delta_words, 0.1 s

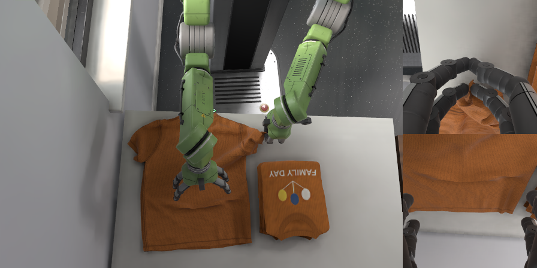R 0 1045 107, 4 95 -31, 99 0 13, 126, tips 18 -74 147, 18 74 146, -18 74 147, -18 -74 147. L 232 1149 298, 0 100 0, 2 0 -100, 0, tips 18 4 147, 18 -6 148, -18 -8 148, -18 9 148. Base. Camera 1203, 0 97 25, 100 0 0

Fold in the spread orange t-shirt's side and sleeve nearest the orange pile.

R right 3 away 2t500500500i500500500m500500500r500501500 L right 2 away 3t500476485i500536476m500539474r500461475 B501499499
